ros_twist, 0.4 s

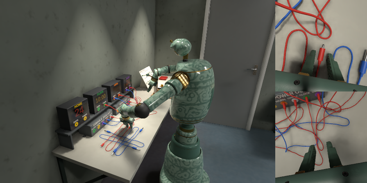R 411 -167 212, 41 0 -91, 1 -100 0, 26. L 441 234 18, 0 -38 -93, -100 2 0, 26. Base. Camera -93 1262 753, 38 -86 -34, -92 -40 -2

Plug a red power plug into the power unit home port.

right_twist: {linear: {x: 0.000, y: 0.000, z: 0.000}, angular: {x: 0.00, y: 0.00, z: 0.00}}
right_gripper: {position: 0.026}
left_twist: {linear: {x: -0.001, y: 0.000, z: -0.006}, angular: {x: 0.00, y: 0.00, z: 0.00}}
left_gripper: {position: 0.026}
cmd_vel: {linear: {x: 0.000, y: 0.000}, angular: {z: 0.000}}
